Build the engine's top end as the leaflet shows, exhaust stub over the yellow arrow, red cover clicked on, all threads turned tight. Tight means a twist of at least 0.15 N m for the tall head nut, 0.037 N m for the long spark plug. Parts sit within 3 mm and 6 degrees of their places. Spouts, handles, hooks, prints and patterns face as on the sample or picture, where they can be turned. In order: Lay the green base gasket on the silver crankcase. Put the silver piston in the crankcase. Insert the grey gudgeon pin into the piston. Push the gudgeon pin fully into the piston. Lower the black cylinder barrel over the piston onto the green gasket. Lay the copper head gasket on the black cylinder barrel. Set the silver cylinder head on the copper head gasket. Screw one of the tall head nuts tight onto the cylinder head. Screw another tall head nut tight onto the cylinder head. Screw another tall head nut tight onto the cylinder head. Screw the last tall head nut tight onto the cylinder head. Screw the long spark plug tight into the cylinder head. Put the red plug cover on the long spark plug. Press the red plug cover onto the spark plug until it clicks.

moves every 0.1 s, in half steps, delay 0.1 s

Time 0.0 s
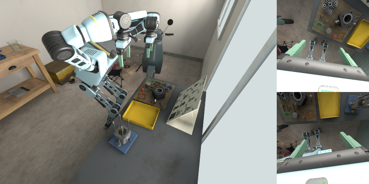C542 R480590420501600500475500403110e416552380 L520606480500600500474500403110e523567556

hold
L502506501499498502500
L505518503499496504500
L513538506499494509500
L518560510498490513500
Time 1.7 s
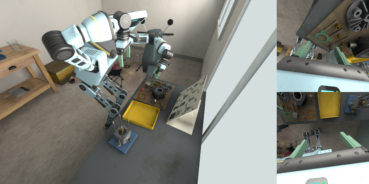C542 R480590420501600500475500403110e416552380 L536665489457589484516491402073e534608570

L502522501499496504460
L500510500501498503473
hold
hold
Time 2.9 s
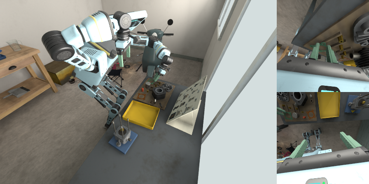C542 R480590420501600500475500403110e416552380 L537676489456588482519490402024e534616570

hold
L500502500
L500500500500500500491
hold
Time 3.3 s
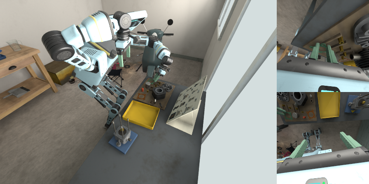C542 R480590420501600500475500403110e416552380 L537677489456588482519490402024e534616570

hold
hold
L500500500500500500496
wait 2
L500490500
L500476500
L499454497502500501500
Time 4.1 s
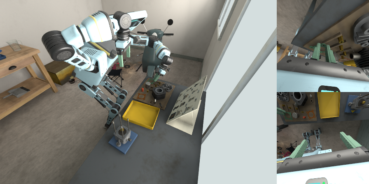C542 R480590420501600500475500403110e416552380 L537676489456588482519490402018e534615570

L500434493502498504500
L501416484502496504500
L502408475501496506500e501452477
L504406466503496507500
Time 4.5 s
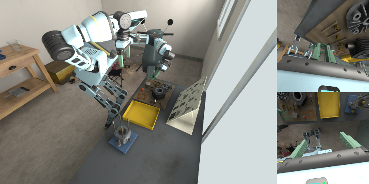C542 R480590420501600500475500403110e416552380 L537661487454587483521492403018e534610569

L504408462504494508500
L502410458504492508500
L503412456503494507500
L504410455503494507500
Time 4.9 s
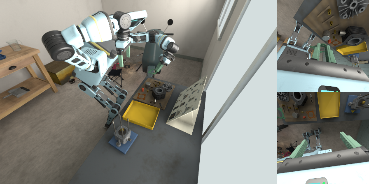C542 R480590420501600500475500403110e416552380 L538638477450585483526496404018e534598557

L504412455503494507500e484454438
L504420459503494507500
L504432466502496504500
L502452475501498503500
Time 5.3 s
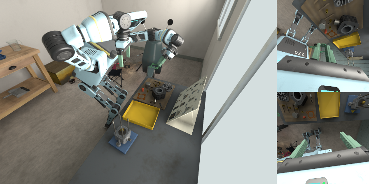C542 R480590420501600500475500403110e416552380 L539623469447583482530499405018e531591547

L501470484501498503500
hold
hold
L500500500
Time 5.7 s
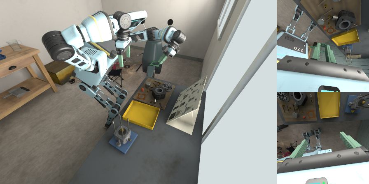C542 R480590420501600500475500403110e416552380 L539617466446582482531500405018e529589540

hold
L500500500
B500499500
B500496500
B499493499
B499490499
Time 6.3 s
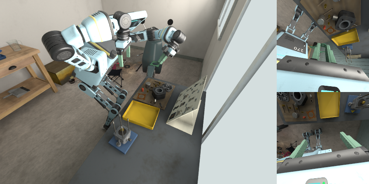C542 R480590419501600500475500403110e416552379 L539617466446582482531500405018e529589540

B499488499
B499485499
B498482499
B498480499
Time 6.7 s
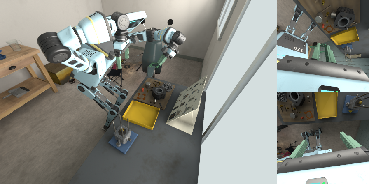C542 R478590413500600500474500403110e413552373 L537617460446582482531500405018e526589532

B498478498
B498475498
B497473498
B497471498
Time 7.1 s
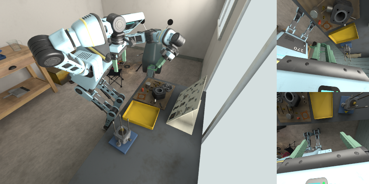C542 R474590405501600500474500403110e410552366 L534617451446582483530500405018e524589525

B497469498
B497467498
B497466497
B497465497
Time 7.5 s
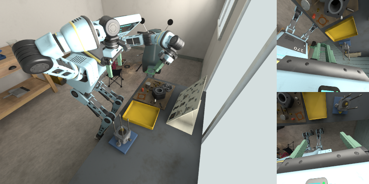C542 R469590392501600500473500404110e405552353 L529617438445582483530500404018e519589512

B496463497
B496462497
B496461497
B497460497
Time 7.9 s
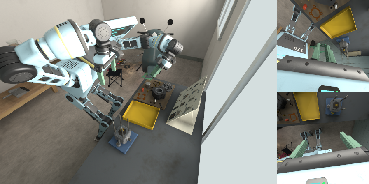C542 R463590377501600500472500404110e398552338 L523617422445582483529500404018e514589496

B496460497
B496460497
B496460497
B496460497
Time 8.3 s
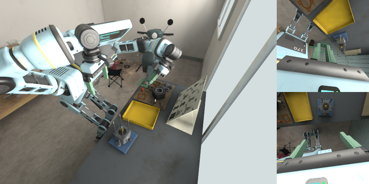C542 R456590360501600500472500404110e390552322 L516617405445582484528500404018e508589479

B496460497
B497460498
B497461498
B496463497
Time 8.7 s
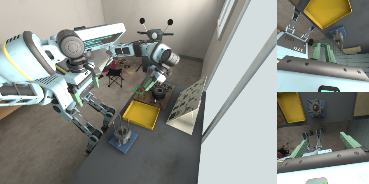C542 R448590343501600500471500404110e383552306 L509617387445582484527500404018e502589462

B496464497
B497465497
B497466498
B497468498
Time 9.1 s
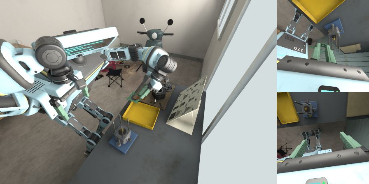C542 R441590326501600500470500405110e374552288 L502617370445582485526500403018e495589442

B497469498
B497471497
B497473498
B498476498
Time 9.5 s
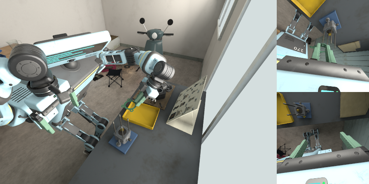C542 R435590314501600500469500405110e369552277 L496617357445582485525500403018e490589430

B498478499
B498481499
B498483499
B499486498
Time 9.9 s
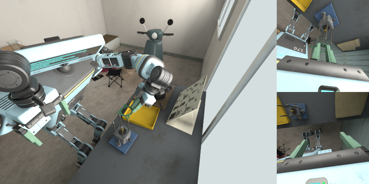C542 R431590305501600500469501405110e365552269 L493617348445582486525500403018e487589422

B499488499
B499491499
B500494500
B500497500
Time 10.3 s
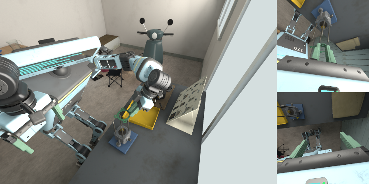C542 R429590301501600500469501405110e363552265 L491617344445582486525500403018e485589418

hold
hold
hold
hold
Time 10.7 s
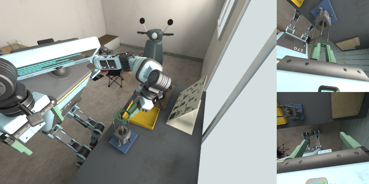C542 R429590300501600500469500405110e363552265 L491617343445582486525500403018e485589417

hold
L501508503
L502518508
L504530512
L504538515501498503500
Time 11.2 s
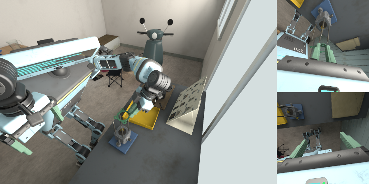C542 R429590300501600500469500405110e363552265 L491619344445582486525500403018e486590419

L504534512
L503524509
L501512506
hold
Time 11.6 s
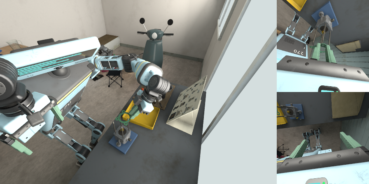C542 R429590300501600500469500405110e363552265 L492626346444581485526500403018e488594422

hold
hold
L488502497
L476506493
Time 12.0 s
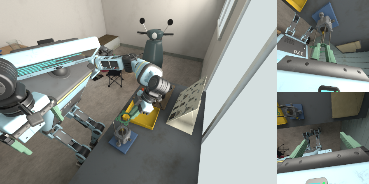C542 R429590300501600500469500405110e363552265 L491626346444581485526500403018e488594423

L473510494
L477514494
L488516497
L497516498
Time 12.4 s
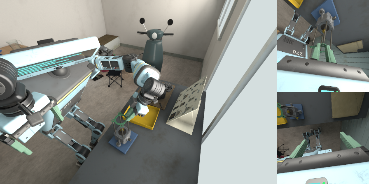C542 R429590300501600500469500405110e363552265 L486629345444581485526500403018e489595424

L500518500
L500522500e501506506
L500536500e502508504
L500550500
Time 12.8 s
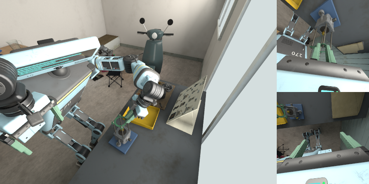C542 R429590300501600500469500405110e363552265 L486633345444581485526500403018e489597425

L500560500
L500560500
L502558501
L502556501
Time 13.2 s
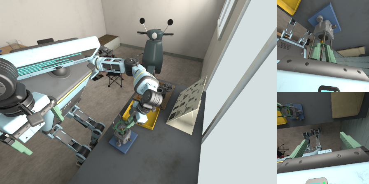C542 R429590300501600500469500405110e363552265 L486646345444581485526500403018e490602425

L500550500
L500540500
L500526500
L500518500
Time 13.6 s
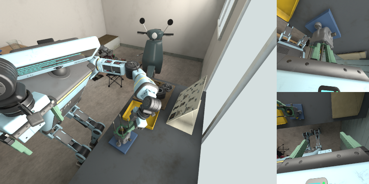C542 R429590300501600500469500405110e363552265 L486656345444581485526500403018e490609426

hold
hold
L500502500500500500510
L500502500500500500508
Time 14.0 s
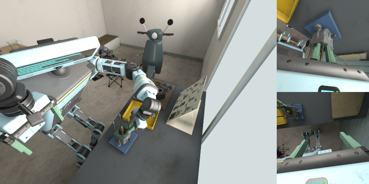C542 R429590300501600500469500405110e363552265 L486657345444581485526500403018e490610426

hold
hold
L500496500
L500486500
L500470500e500476500
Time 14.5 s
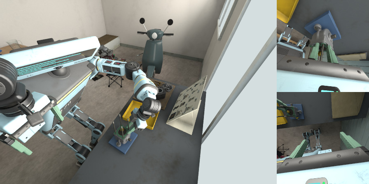C542 R429590300501600500469500405110e363552265 L486657345444581485526500403026e490610426

L500444500
L500424500
L500412500
L499410502
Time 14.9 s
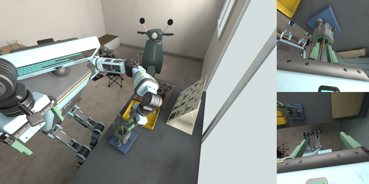C542 R429590300501600500469500405110e363552265 L486646345444581485526500403026e490603426

Re499500502 L502414511498502499500e493452503
L506428526498508496500
L515462556496518492500
L522498585495528489500
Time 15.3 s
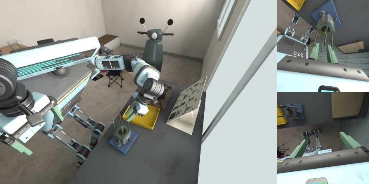C542 R429590300501600500469500405110e363552265 L487627349445583487521498402026e489593429

L528520604495532487500
L529524610493534485500e507502585
L529526610493536485500
L529526610495536487500
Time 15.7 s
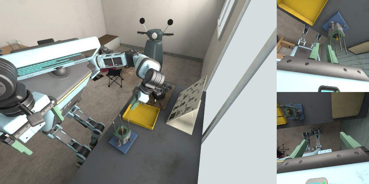C542 R429590300501600500469500405110e363552265 L492630368451587494501493400026e491594443

L531528611495534487500
L531528611494534484500e488510589
L529526610494534484500e485508586
L530524608493534485500e480510583
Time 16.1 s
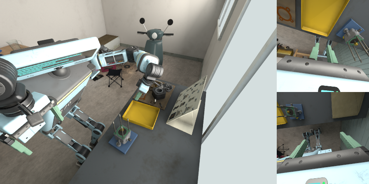C542 R429590300501600500469501405110e363552265 L499636392460592501474490404026e490597462

L530528608495534487500e475514582
Re502500501 L532528609495534487500e469516581
L530524608493536485500e464514582
L530524608493536485500
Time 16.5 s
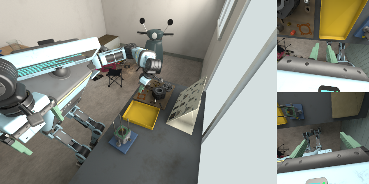C542 R429590300501600500469501405110e363552265 L506642418472596505447489416026e482601484

L532526606494534484500
L533524605494534484500
L530526605493534485500
L529526602495534487500e445510562
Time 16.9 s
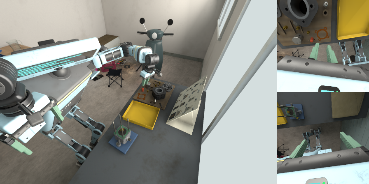C542 R429590300501600500469501405110e363552265 L512647438484599506428492431026e475604496

L527526591493536485500e446508555
L524528582493534485527e452510545
L520532570493530488500e458512537
L517534557494524491500
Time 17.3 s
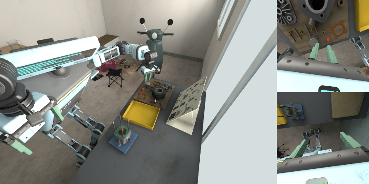C542 R429590300501600500469500405110e363552265 L518653459496600503413497451032e463606508

L511534537496516495500
L506528519498510496500
L503516507499506497500
L501504503
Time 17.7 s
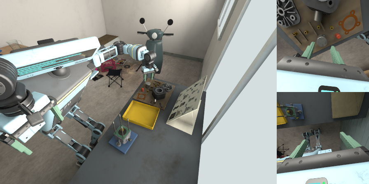C542 R429590300501600500469500405110e363552265 L521660467500600500407500464053e458608512

L500500500
hold
L501502498
L501512498
L500526500
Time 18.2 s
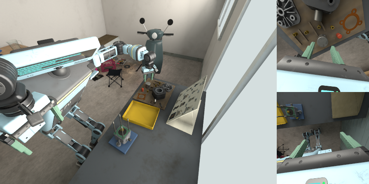C542 R429590300501600500469500405110e363552265 L521661468501600500406501465053e458609513

L500538500
L502546501
L502540501
L500528500
